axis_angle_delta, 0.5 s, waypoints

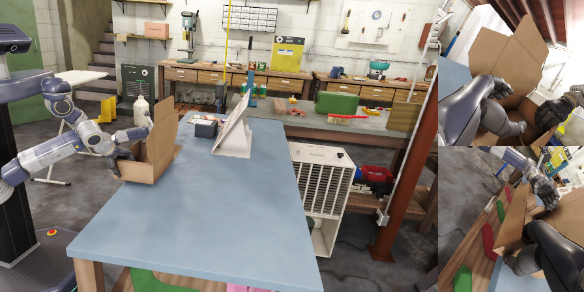R 532 3 34, 17 4 -98, -5 100 3, 4, tips 17 38 122, 21 56 123, 5 58 124, -12 59 122, -28 61 109. L 547 223 93, 1 -99 -14, -92 4 -40, 60, tips 20 -11 125, 21 -86 125, 4 -86 125, -12 -88 121, -22 -93 108. Base. Camera 1120 -826 575, -23 90 -38, 96 28 7

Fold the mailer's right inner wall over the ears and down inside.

right position: 0.2 0.1 -0.3; rotation: 0.30 -0.82 -0.48 0.7; gripper: 0.0; thumb: 0.0 2.4 -1.1; index: -0.1 -1.2 -0.5; middle: -0.1 -0.6 -0.3; ring: 0.1 -0.7 -0.3; little: 0.2 -0.1 -0.1
left position: 0.1 -0.2 -0.8; rotation: -0.08 0.98 -0.19 1.4; gripper: 6.3; thumb: -0.4 0.3 -0.1; index: 0.0 0.1 0.0; middle: 0.0 0.1 0.0; ring: 0.0 0.2 0.0; little: -0.5 0.3 0.2
base: 0.0 0.0 0.0
